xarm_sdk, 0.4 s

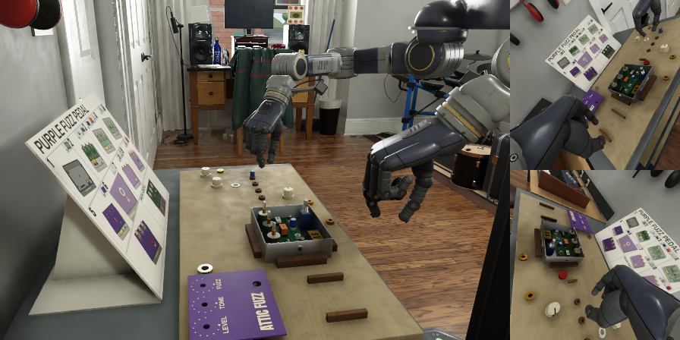R 488 -185 109, 2 1 -100, 70 71 2, 10, tips 15 29 124, 15 65 125, 6 44 74, -10 40 66, -22 40 59. L 397 225 169, 2 -1 -100, -91 42 -3, 12, tips 15 -28 125, 15 -66 126, 6 -44 74, -10 -40 66, -21 -39 60. Base. Camera 669 680 405, -17 -93 -34, -99 17 1
right.set_servo_cartesian([487.8, -184.9, 109.5, 178.8, 0.2, 135.6])
right.set_gripper_position(90)
right.move_thumb(14.9, 28.9, 124.3)
right.move_index(15.0, 64.6, 125.3)
right.move_middle(6.2, 43.6, 74.0)
right.move_ring(-9.6, 40.2, 66.1)
right.move_little(-21.8, 39.7, 59.0)
left.set_servo_cartesian([396.9, 224.7, 168.8, -178.5, -0.1, -115.1])
left.set_gripper_position(108)
left.move_thumb(15.1, -27.6, 124.6)
left.move_index(15.1, -65.7, 125.8)
left.move_middle(6.2, -43.9, 74.0)
left.move_ring(-10.0, -40.1, 66.0)
left.move_little(-21.4, -38.8, 59.5)
base.move(0.0, 0.0, 0.0)

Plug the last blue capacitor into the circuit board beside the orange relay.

right.set_servo_cartesian([495.4, -271.6, 101.9, 178.7, 0.1, 166.8])
right.set_gripper_position(95)
right.move_thumb(15.3, 28.5, 124.3)
right.move_index(14.6, 65.1, 125.3)
right.move_middle(6.2, 42.9, 73.2)
right.move_ring(-9.5, 40.8, 65.3)
right.move_little(-20.8, 38.6, 59.8)
left.set_servo_cartesian([396.9, 224.6, 168.6, -178.5, -0.1, -115.1])
left.set_gripper_position(109)
left.move_thumb(15.0, -27.4, 124.5)
left.move_index(14.9, -65.7, 125.8)
left.move_middle(6.1, -43.9, 73.8)
left.move_ring(-10.1, -40.1, 65.9)
left.move_little(-20.6, -38.9, 59.4)
base.move(-0.1, 0.0, 0.0)
